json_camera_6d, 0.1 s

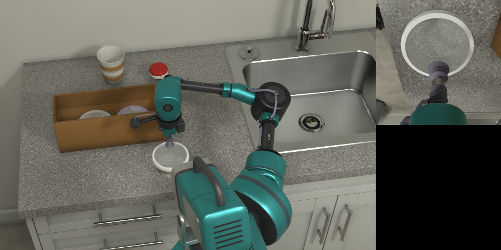R -51 56 1762, 0 68 74, -38 -68 62, 40. Camera 1427, 0 -68 -73
{"arm": {"position": [-0.051, 0.056, 1.762], "rotation": [-0.924, 0.283, -0.259, -0.383, -0.680, 0.625], "gripper": 0.040}}

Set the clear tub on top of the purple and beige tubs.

{"arm": {"position": [-0.051, 0.060, 1.767], "rotation": [-0.923, 0.283, -0.260, -0.384, -0.680, 0.625], "gripper": 0.040}}
